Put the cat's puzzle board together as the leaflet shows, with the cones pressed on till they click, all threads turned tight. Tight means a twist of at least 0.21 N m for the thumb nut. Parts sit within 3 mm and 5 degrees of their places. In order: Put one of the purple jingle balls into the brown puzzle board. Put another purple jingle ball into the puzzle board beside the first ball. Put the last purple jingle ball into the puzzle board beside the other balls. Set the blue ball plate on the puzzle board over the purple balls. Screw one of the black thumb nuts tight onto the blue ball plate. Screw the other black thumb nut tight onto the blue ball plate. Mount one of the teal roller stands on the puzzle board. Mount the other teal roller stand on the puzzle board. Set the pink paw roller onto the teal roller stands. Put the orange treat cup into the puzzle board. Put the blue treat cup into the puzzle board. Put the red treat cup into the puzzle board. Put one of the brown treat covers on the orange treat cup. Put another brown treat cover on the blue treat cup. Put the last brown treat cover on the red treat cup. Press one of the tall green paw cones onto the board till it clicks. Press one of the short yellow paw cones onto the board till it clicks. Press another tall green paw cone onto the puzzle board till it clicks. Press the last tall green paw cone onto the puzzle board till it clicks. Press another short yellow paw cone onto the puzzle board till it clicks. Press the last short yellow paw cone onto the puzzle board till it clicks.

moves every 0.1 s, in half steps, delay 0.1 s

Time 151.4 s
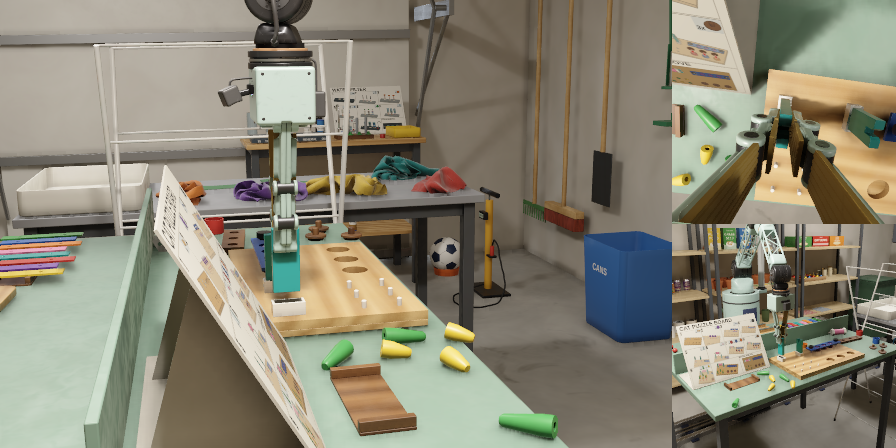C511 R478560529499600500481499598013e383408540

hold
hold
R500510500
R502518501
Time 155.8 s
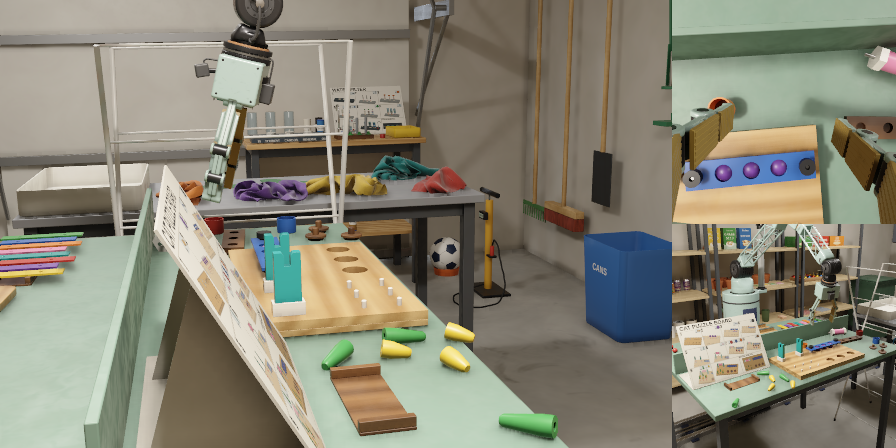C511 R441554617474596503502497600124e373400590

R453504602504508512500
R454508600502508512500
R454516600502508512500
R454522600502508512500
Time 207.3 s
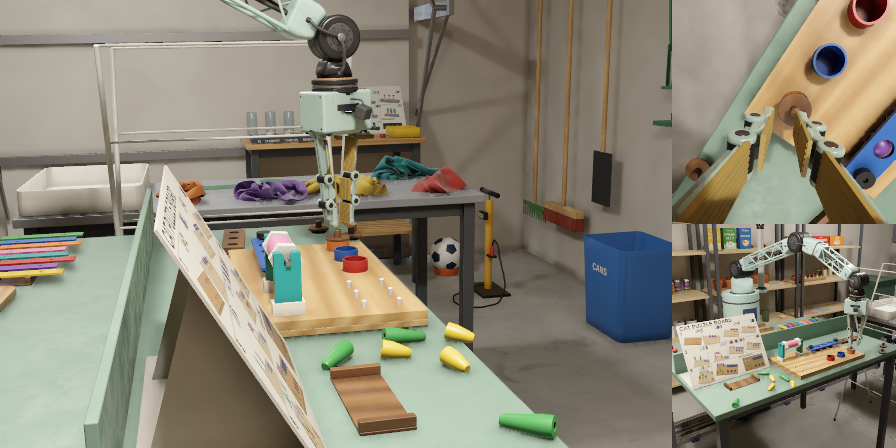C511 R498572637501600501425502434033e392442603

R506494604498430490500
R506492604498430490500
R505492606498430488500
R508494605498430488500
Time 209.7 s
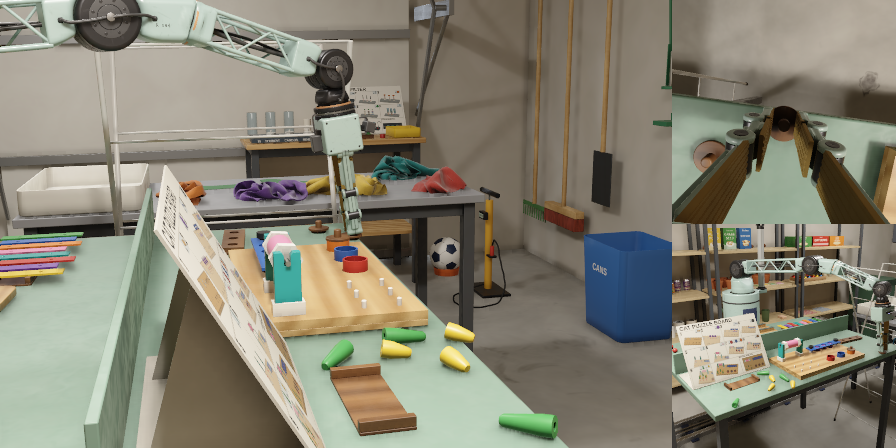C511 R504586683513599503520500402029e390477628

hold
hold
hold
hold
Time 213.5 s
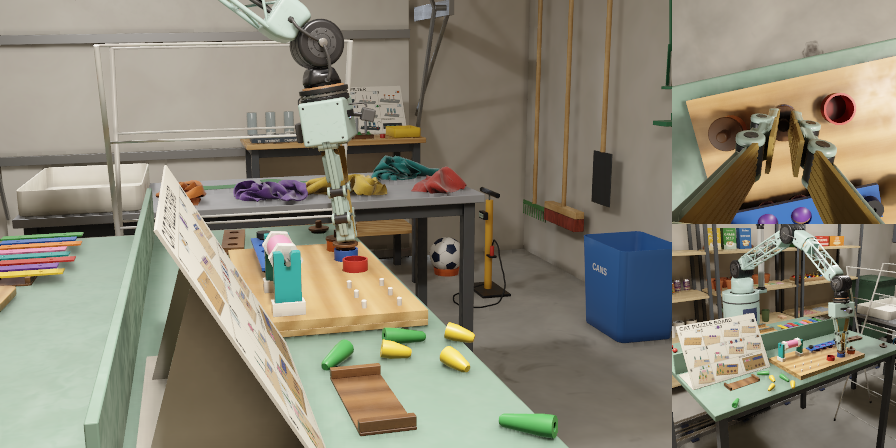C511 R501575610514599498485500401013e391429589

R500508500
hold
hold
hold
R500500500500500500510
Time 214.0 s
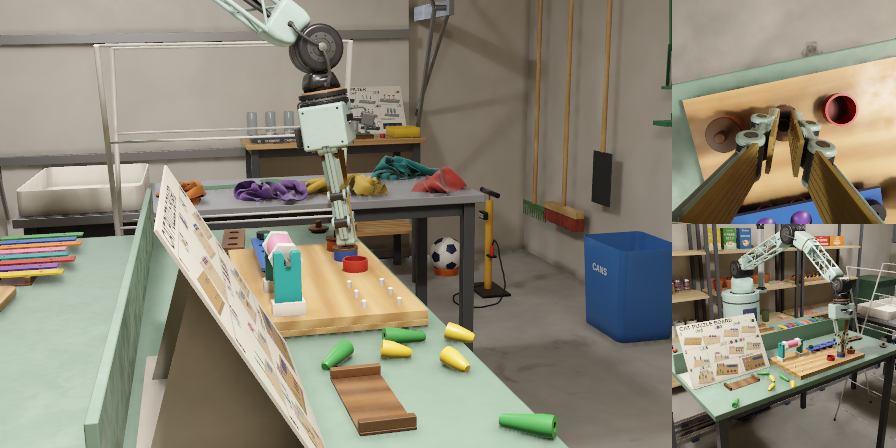C511 R501577610514599498486500401013e391430589

hold
hold
hold
hold
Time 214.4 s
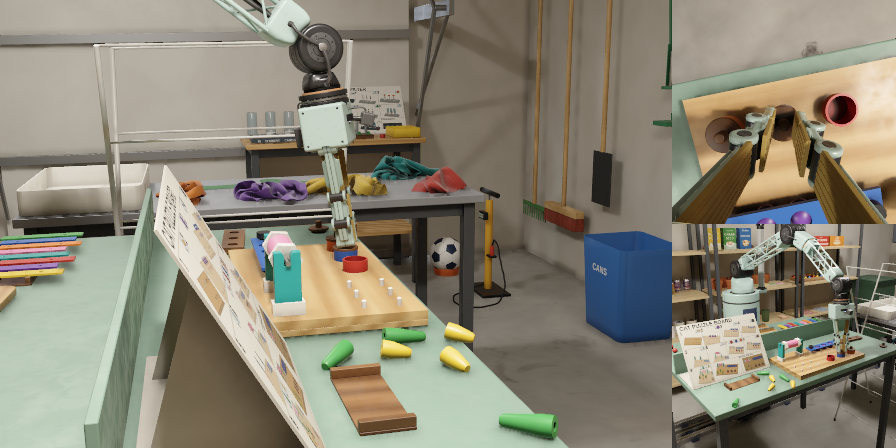C511 R501577610514599498486500401024e391430589

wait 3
R497484501
R494470508500500500520
R488462538500496500500
R482470573499492502500
R478480599499490502500
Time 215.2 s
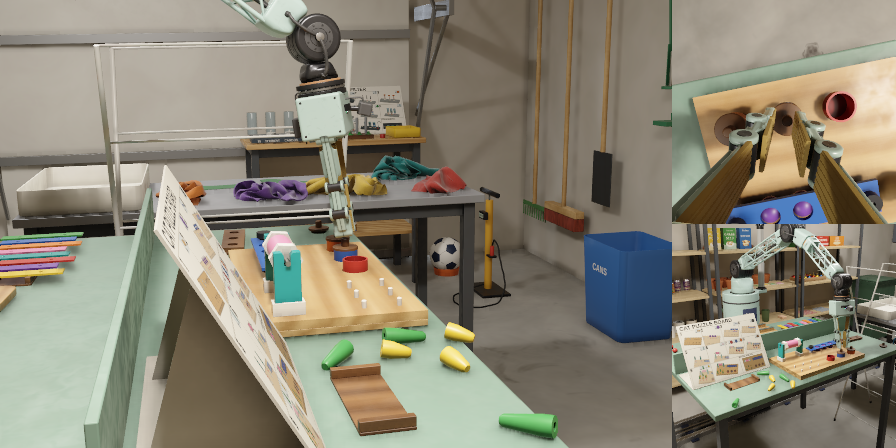C511 R499571613514599498487500401024e389427591

R475484607499490502500
R476492609500488500500
R476496609502488501500
R474498608502488501500
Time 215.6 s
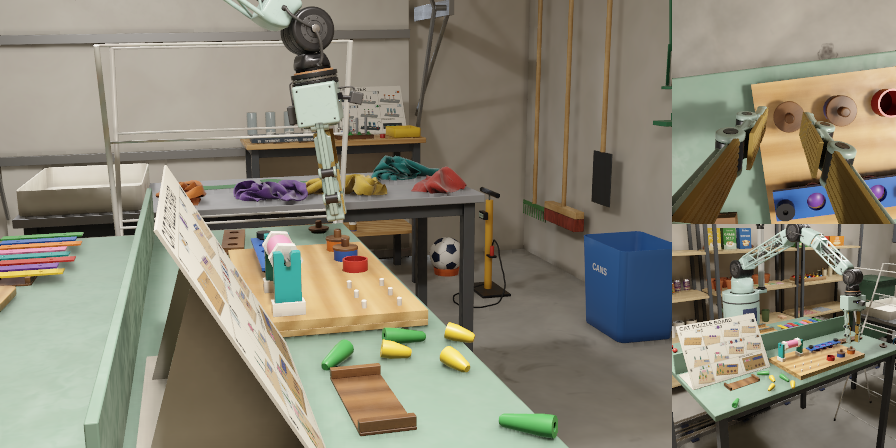C511 R495568635514599499495499400044e386427603

R476500609502488501500
R476502609502486501500
R478502610503486499500
R478498610503486499500
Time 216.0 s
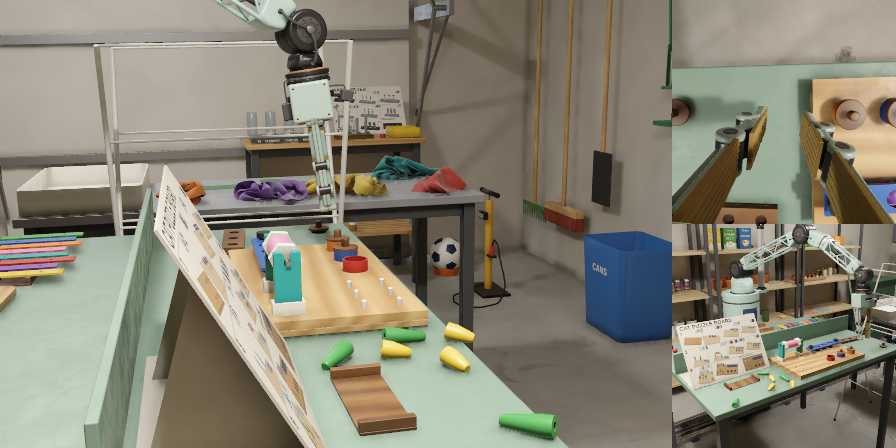C511 R491568659513599500504499400044e383431616

R474500608502486501500
R476502609502488501500
R477502607503490499500
R478504606503490499500
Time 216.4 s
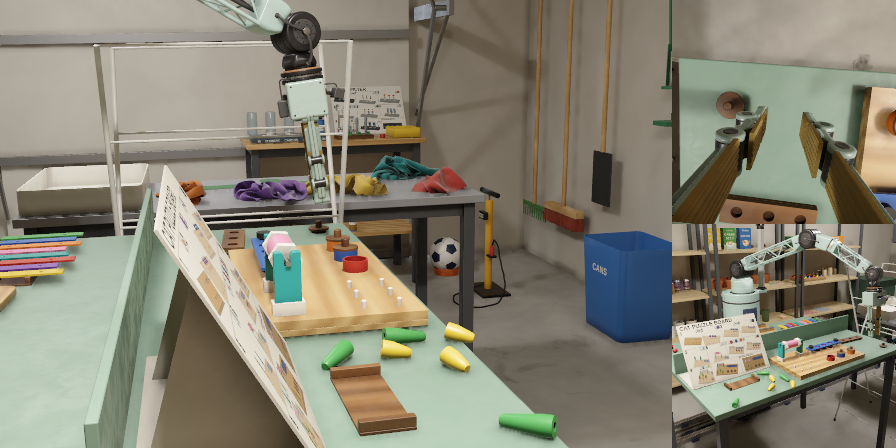C511 R486568682513599501513499401044e380439628

R481510596503490499500
R490524561
R500532526
R503524503
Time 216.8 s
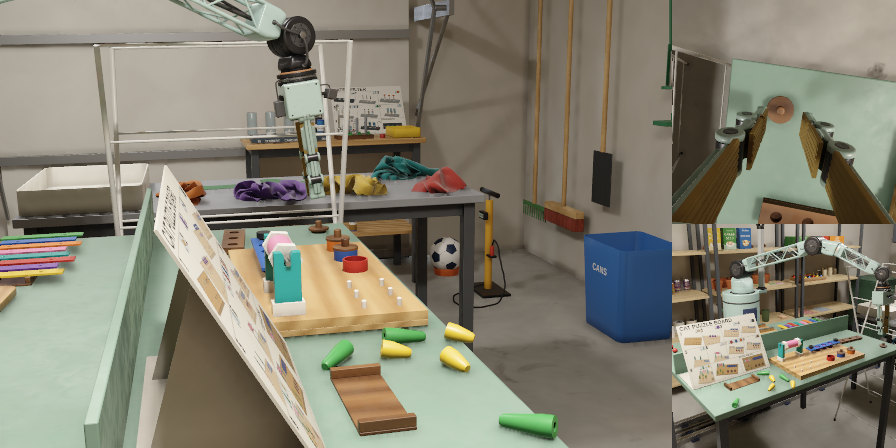C511 R483570701513599501520499402044e377449639

R502508501
R500498500503498499500
hold
hold
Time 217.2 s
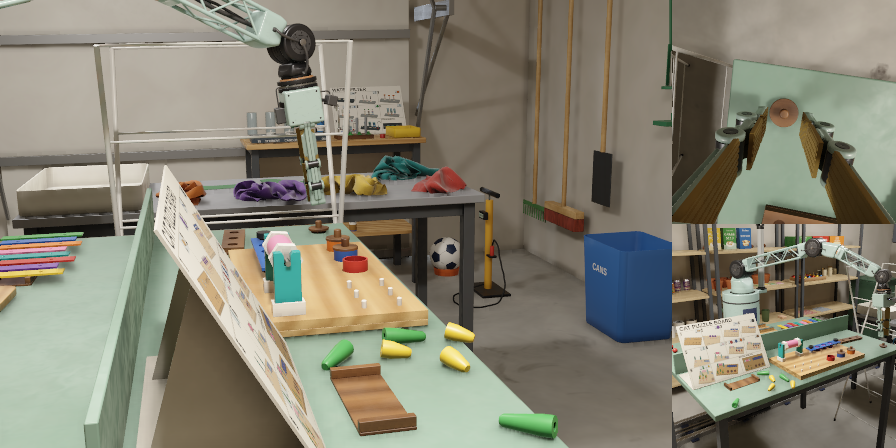C511 R483572702513599503520500402044e378451639

R503506499500500500485
R503516499
R504534500
R506544500501500498500
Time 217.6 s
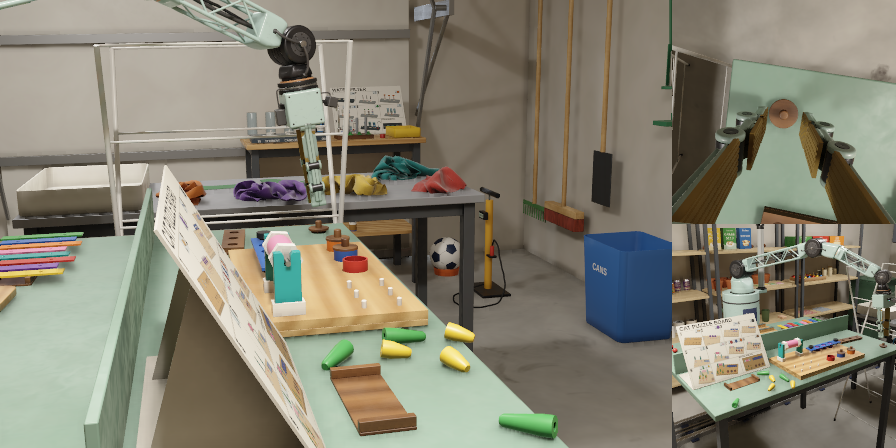C511 R484574701513599503520500402040e378452639

R506548500
R506544502
R504532502
R504524502
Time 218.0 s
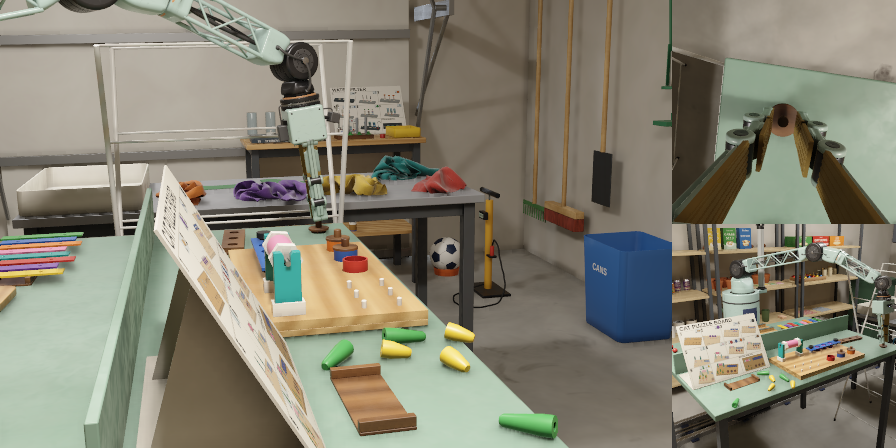C511 R485583702513599503520500402029e380459640

R502510501
hold
hold
R500500500500500500471
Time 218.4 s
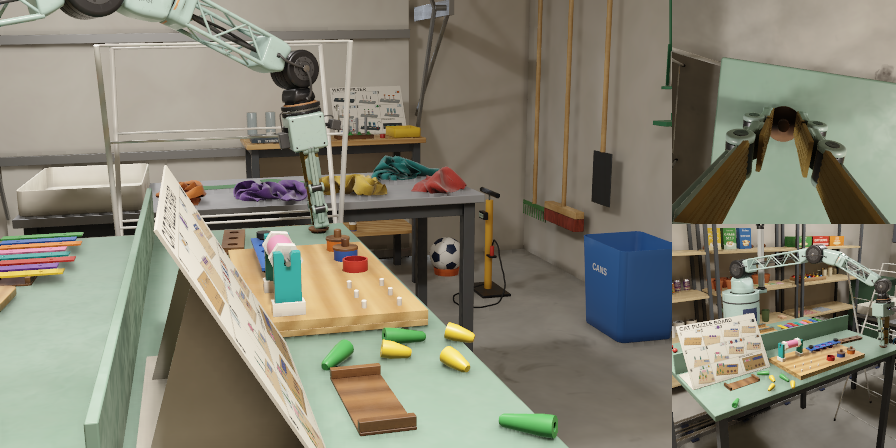C511 R485586702514599503520500402029e380461640

hold
hold
hold
hold
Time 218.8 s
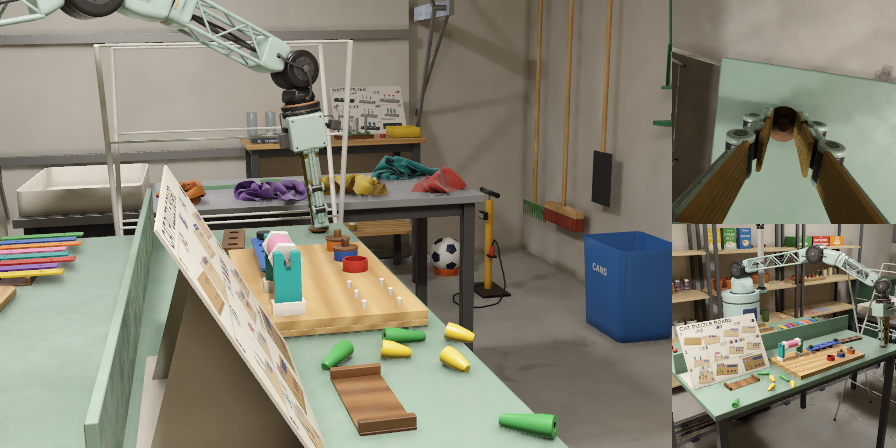C511 R485586702514599503520500402028e380461640

hold
hold
hold
R500482500
R494466498
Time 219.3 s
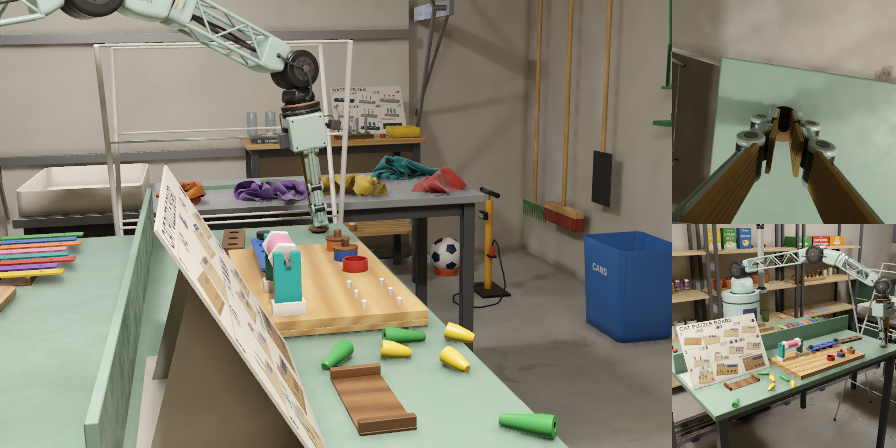C511 R485586702514599503520500402013e380461640

R469456487
R442464473
R436470445500502500500
R446474417498504504500
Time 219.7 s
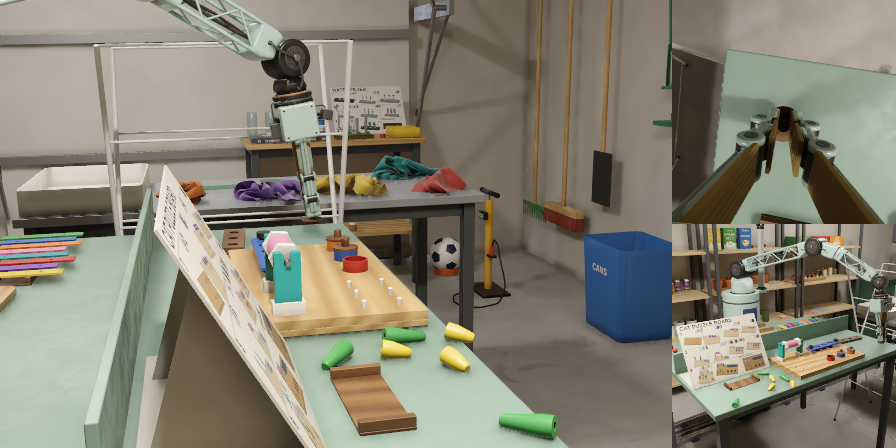C511 R479580699515599504520501402013e376446639

R470484394498508506500
R497490384497512507500
R516492385497512507500
R523494384498512506500
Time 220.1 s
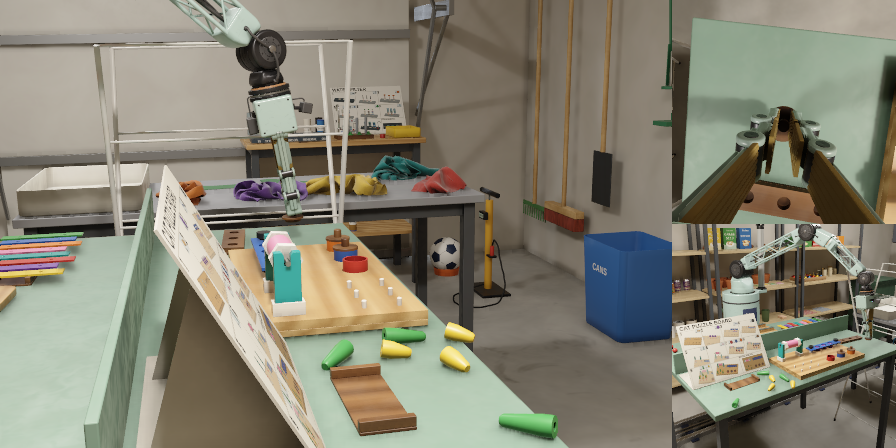C511 R471575680516599504515501401013e373425628

R525494385497512503500
R526494385497512501500
R526494385497512501500
R525492385497510501500
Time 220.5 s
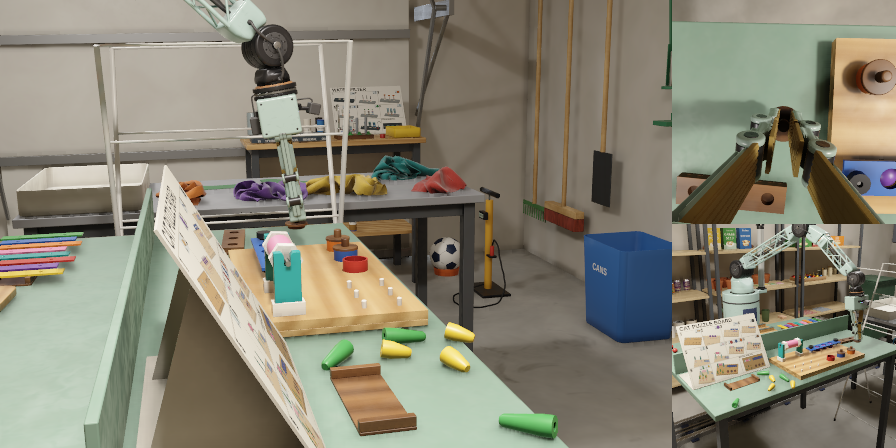C511 R476574655514599502507501400013e377420615

R524494386497510501500
R524492386497512501500
R524494386497512501500
R524494386498512499500
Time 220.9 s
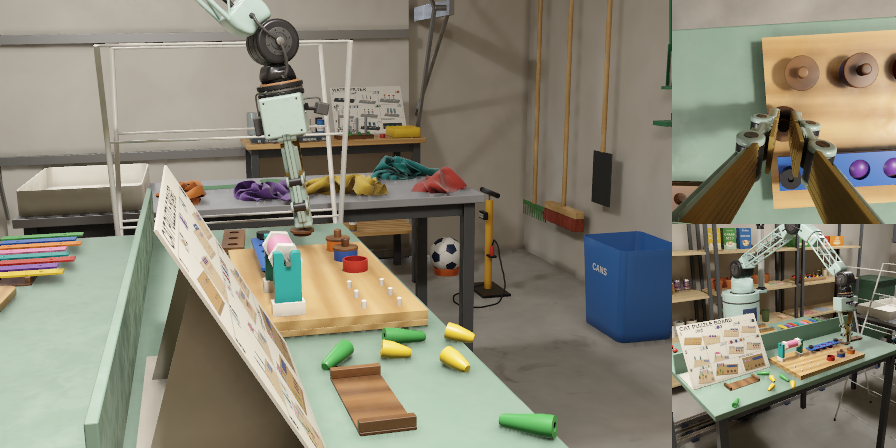C511 R480573631514599501499501400013e380416601

R526494387498512499500
R528494386498512499500
R539494391497512501500
R552494401497510501500
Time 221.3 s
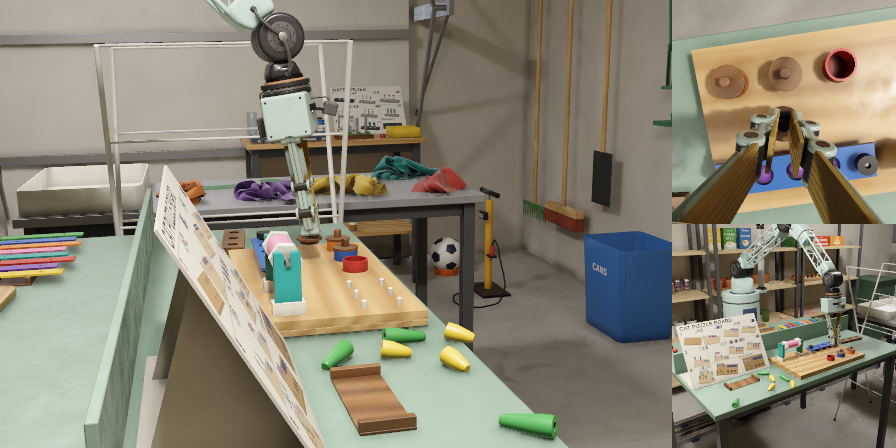C511 R485571607514599500490501400013e383413587

R574494431
R593500463
R578510489497502497500
R546522498
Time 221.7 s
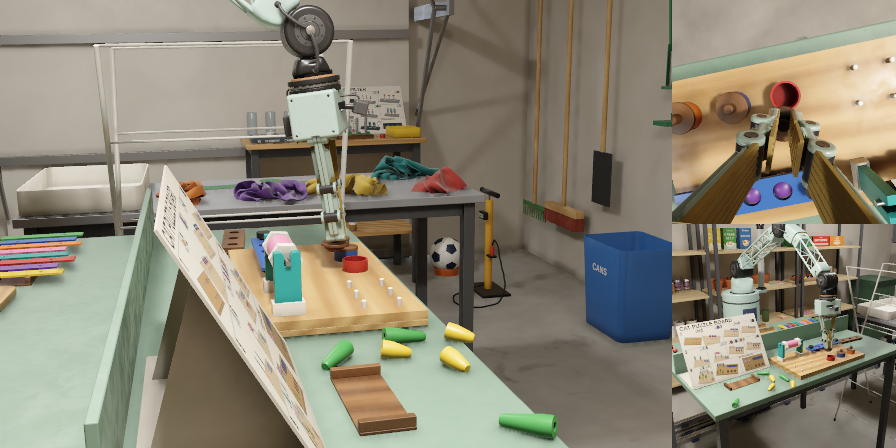C511 R499570591512599499486501401013e390423577

R519518501
hold
hold
hold
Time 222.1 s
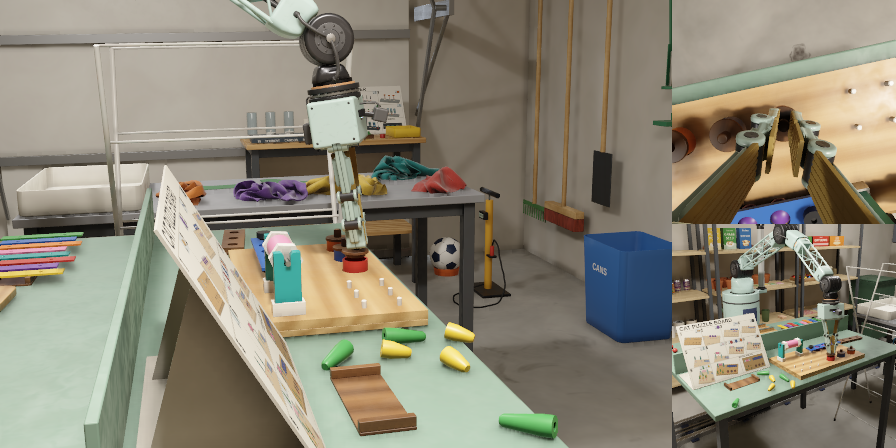C511 R505573590514599498485500401013e393429577

R501506503
R500514504499498502500
R501518503
R501516503
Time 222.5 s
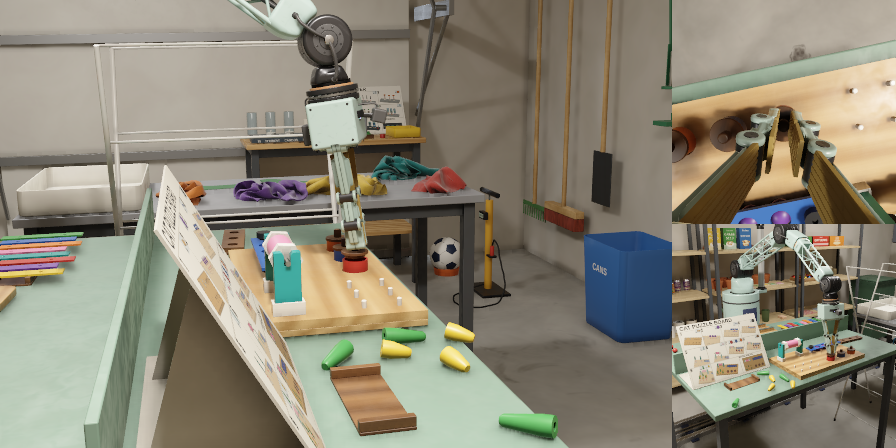C511 R505574591514599498486500401013e393430577

R500508500
hold
hold
R500500500500500500510
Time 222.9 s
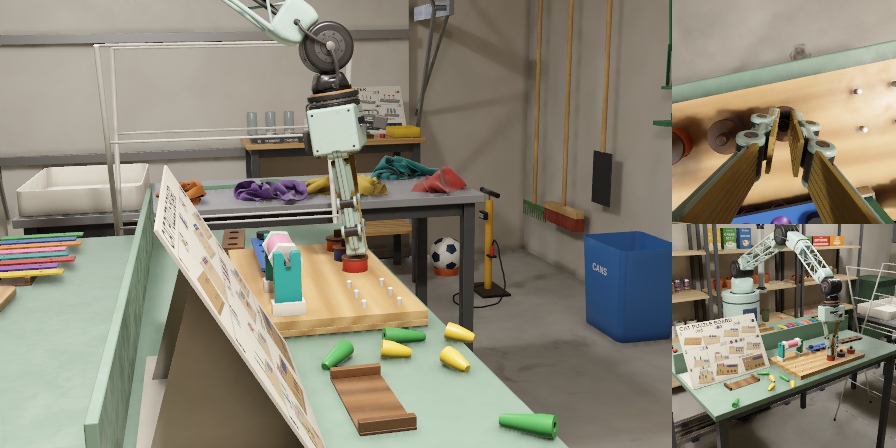C511 R505576591513599498486500401013e394431578

hold
hold
hold
hold
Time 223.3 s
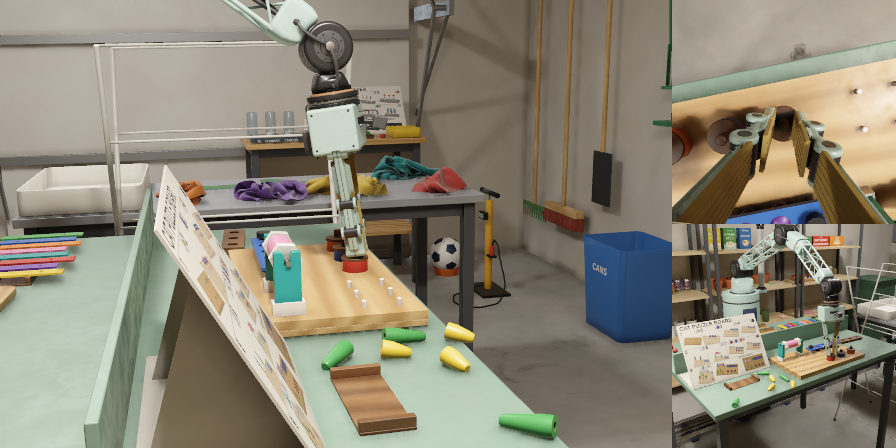C511 R505577591513599498486500401024e394431578

hold
R494486500
R484474498
R453470493
R427484489
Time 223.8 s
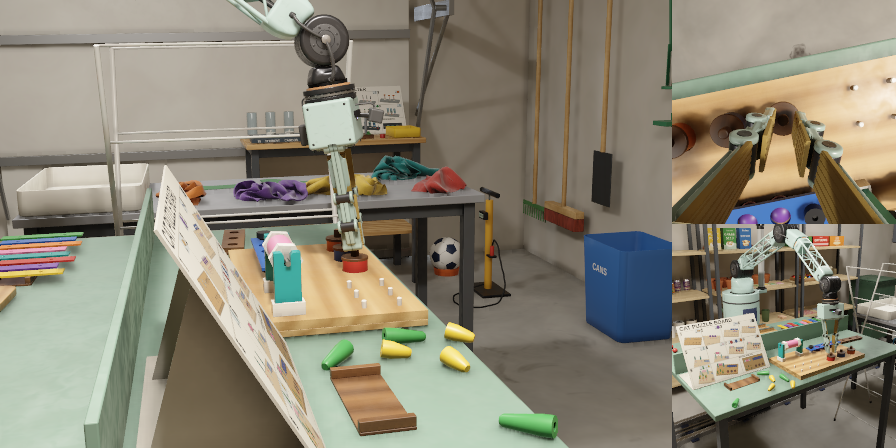C511 R502573591514599498486500401024e392428577

R429492488
R451496493
R476502496
hold
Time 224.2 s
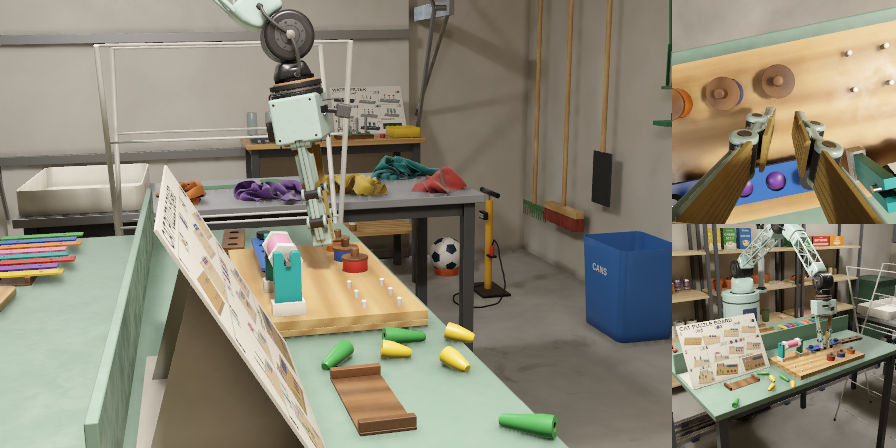C511 R490572589515599498486500401024e386415577

hold
hold
hold
hold
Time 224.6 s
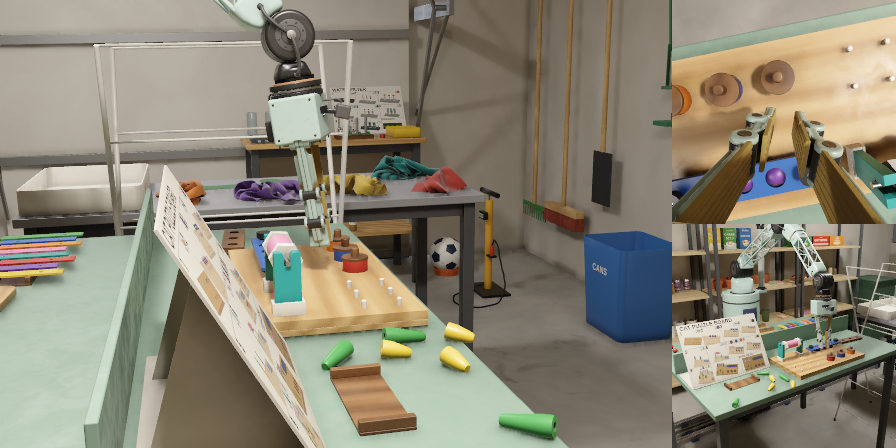C511 R489572589514599498486500401024e386415577

B500496500
B500489500
B500481500
B500473499
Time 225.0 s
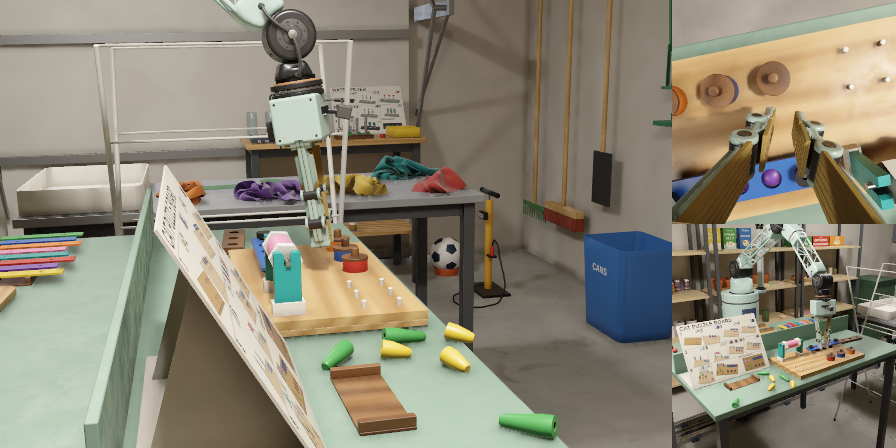C511 R490572587514599498486500401024e386415575

B500466499
B500459500
B500453500
B499448500
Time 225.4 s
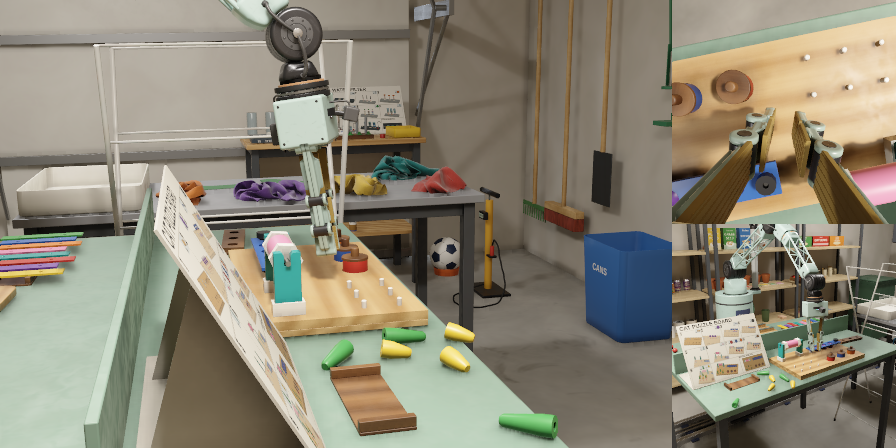C511 R493572571514599498486500401024e389415562

B499443499
B500439499
B500435499
B500432499
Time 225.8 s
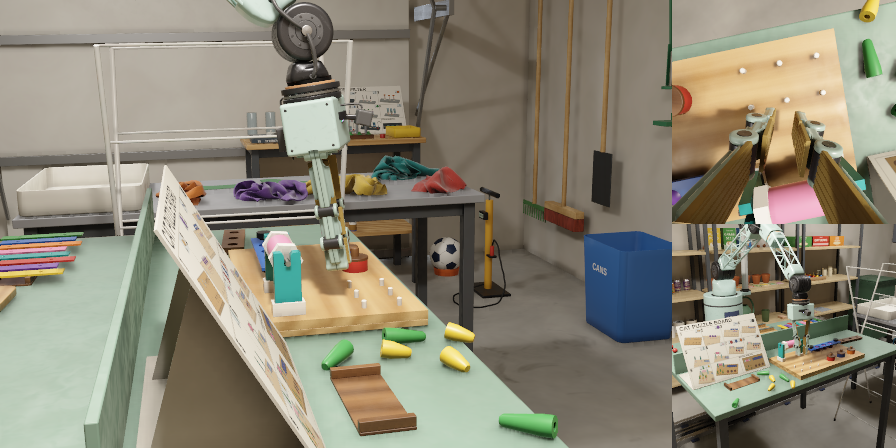C511 R498572547513599498486500401024e394415538

B500431500
B500430500
B500431499
B500432499
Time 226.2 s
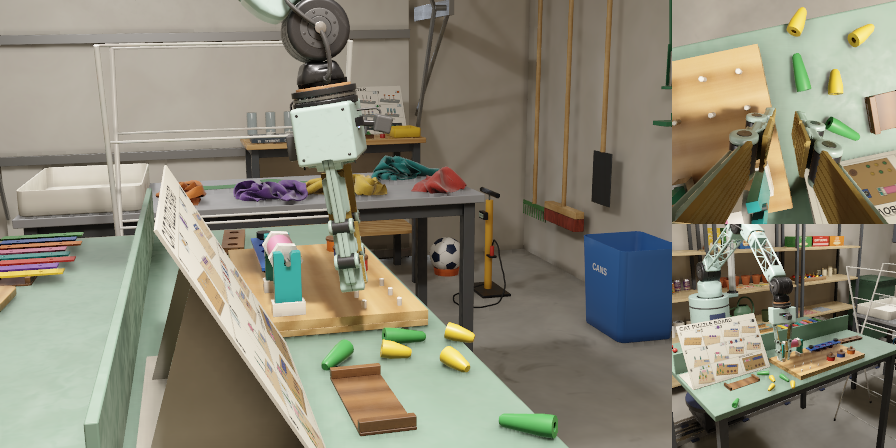C511 R504572518514599498486500401024e399415510

B500434499
B500437500
B500441499
B500446499
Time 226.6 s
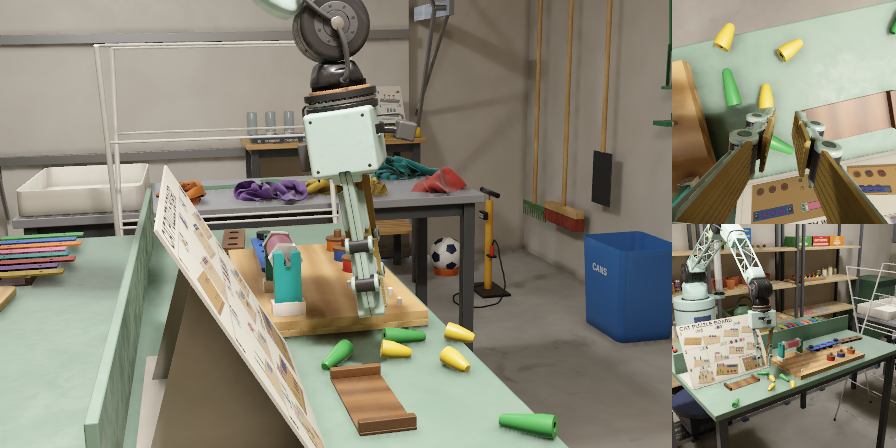C511 R509572490513599498485500401024e405415482

B500451499
B500457500
B500463500
B500471500
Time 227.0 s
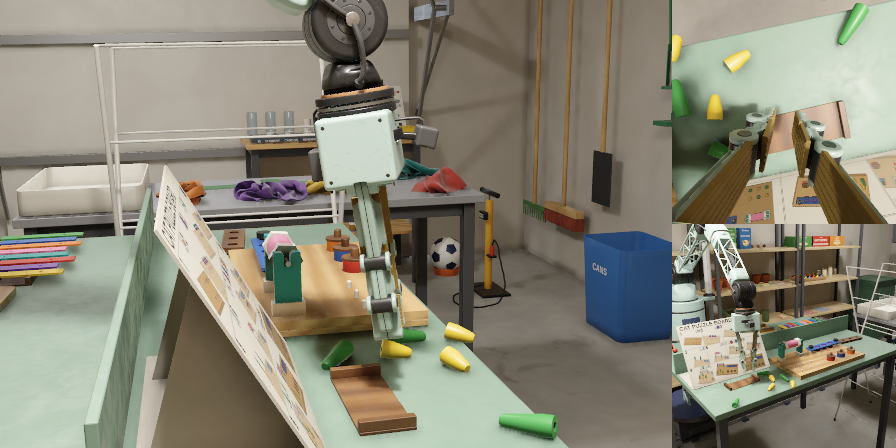C511 R513572470513599498485500401024e409415461

B500479500
B500486500
hold
hold
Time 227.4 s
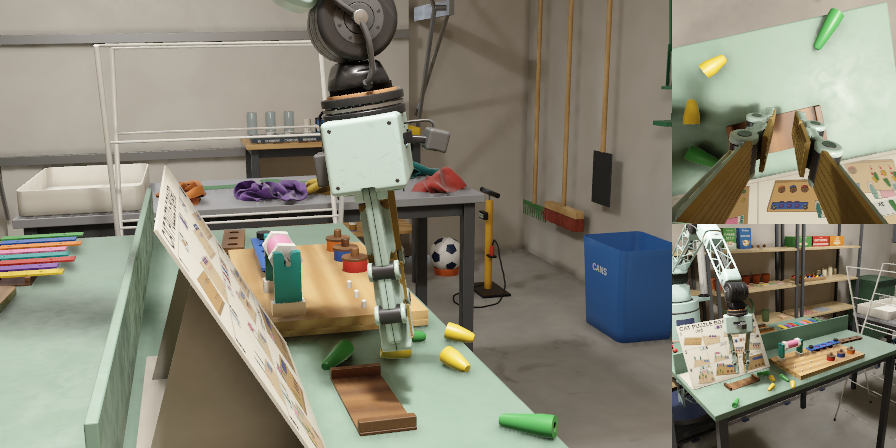C511 R515572462513599498485500401024e411415451

hold
hold
hold
hold
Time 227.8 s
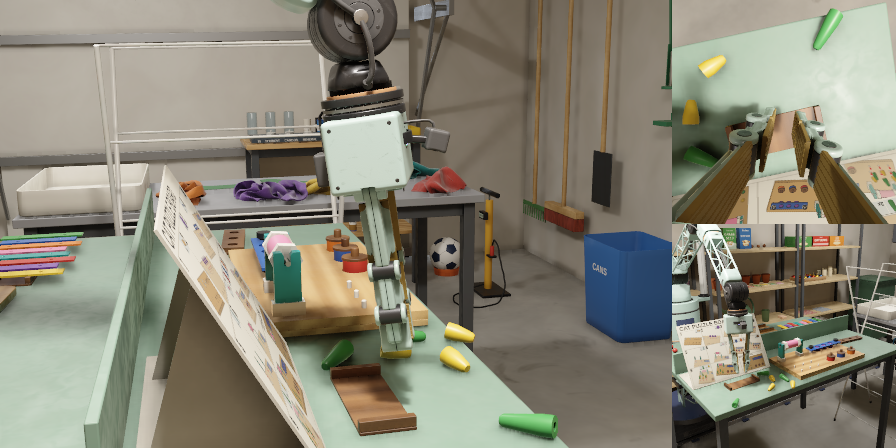C511 R515572462513599498485500401024e411415451

R510500498496506494520
R520500493492512488500
R529500488488520482500
R535500484486524477500
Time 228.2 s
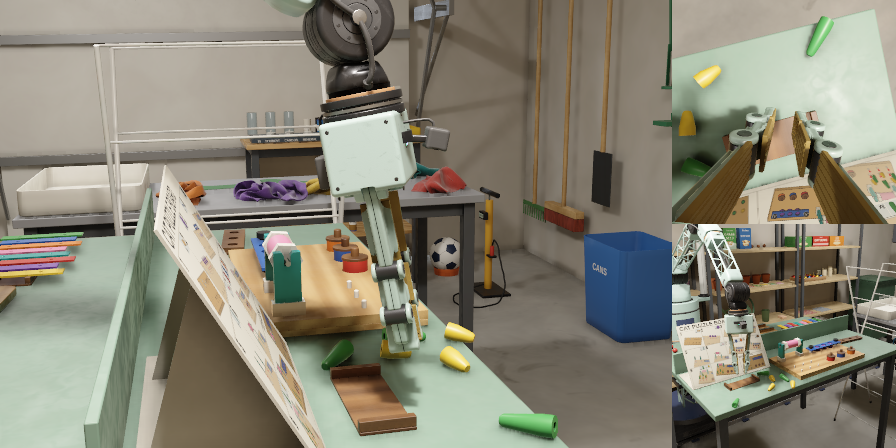C511 R517572461518598494479497402024e411415452

R538500488486526472500
R537500489486524472500
R537498489486522472500
R535500489488522471500
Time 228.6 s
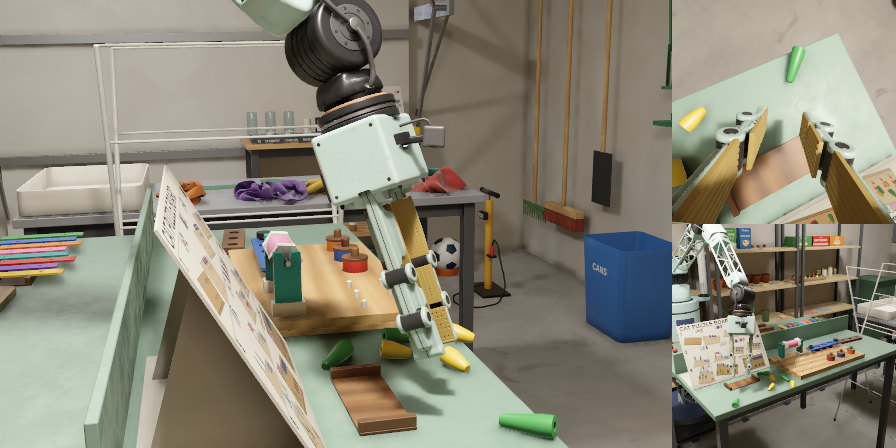C511 R525572458532593481461494408044e410415457

R535500489488522471500
R535500489488520471500
R538502488491518470500
R535504489491518470500
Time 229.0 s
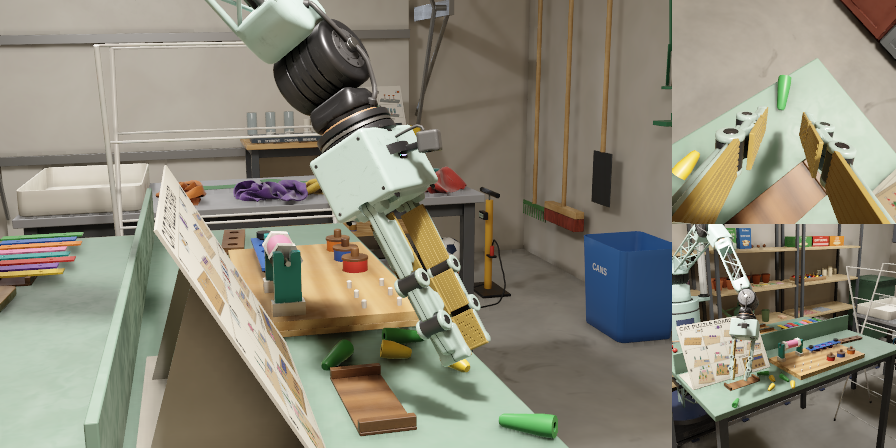C511 R532572455544584468447496415044e411419462

R531514487494512478500
R528520490
R517514490
R508506497
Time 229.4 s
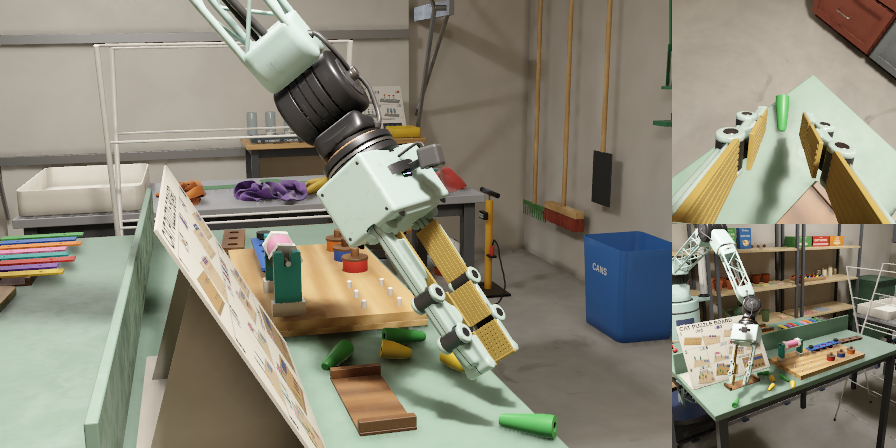C511 R538575452551577463441500419044e414425465

R500500500
R500500500498500499500
hold
R500500500
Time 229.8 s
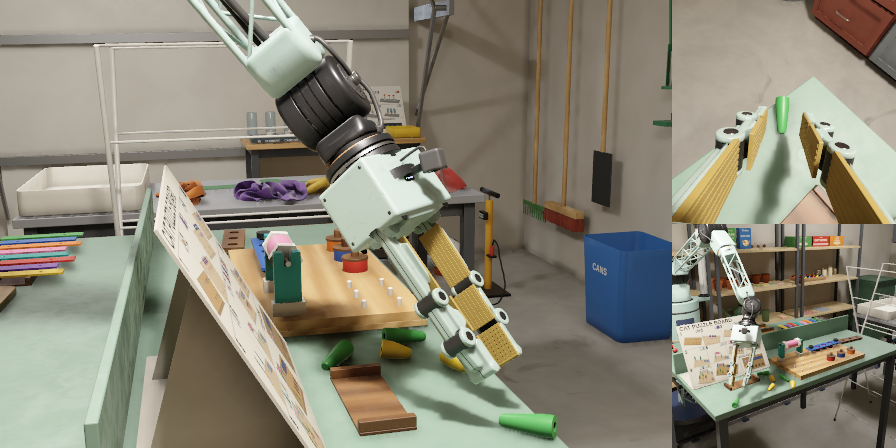C511 R539575452551577462441500419044e414426465

hold
hold
R506508496500496500493
R515518491501492498500
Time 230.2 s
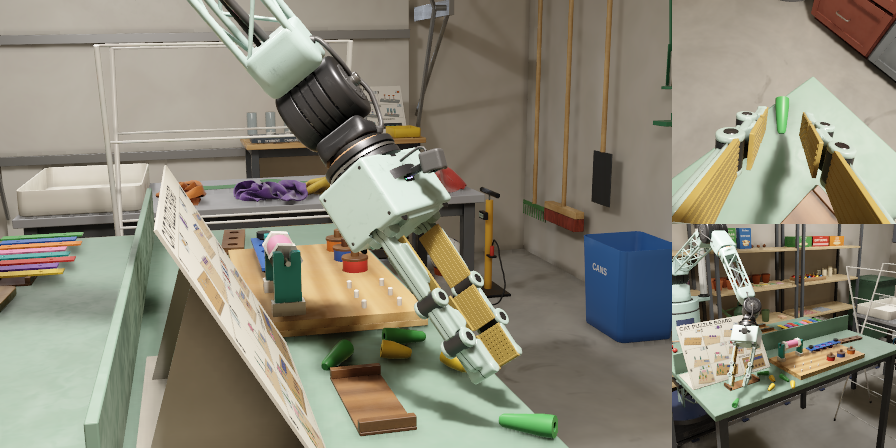C511 R539575452552577462441500419044e414426465

R525532482501488498500
R531540478501486498500
R533542479500488500500
R531540483
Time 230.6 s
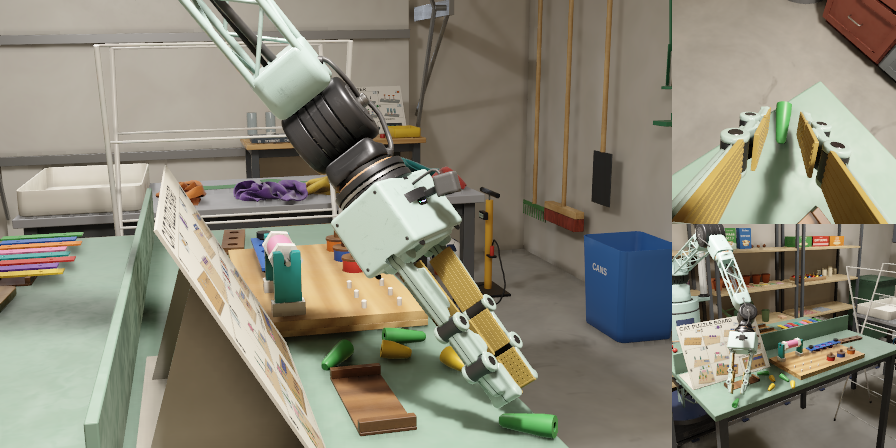C511 R544582448554577466448500415037e417431461

R525532487501498498500
R516524492
R508510497
R503504499
